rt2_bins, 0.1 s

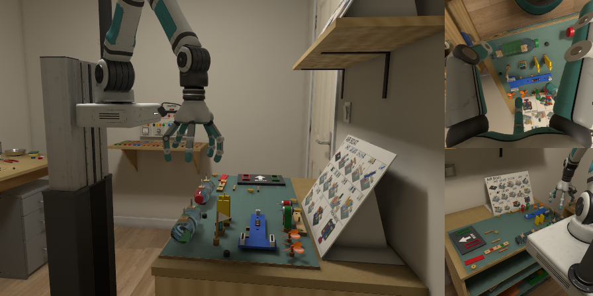R 420 -303 1091, 0 0 -100, 92 39 0, 117, tips 0 -70 147, 113 -37 129, 38 52 147, -38 52 147, -113 -37 129. Base. Camera 600 -1149 1245, -12 98 -15, 99 12 1

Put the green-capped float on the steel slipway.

0 126 123 109 129 128 108 95 128 130 128 128 128 128 127 126 128 129 126 128 128 128 128 128 128 128
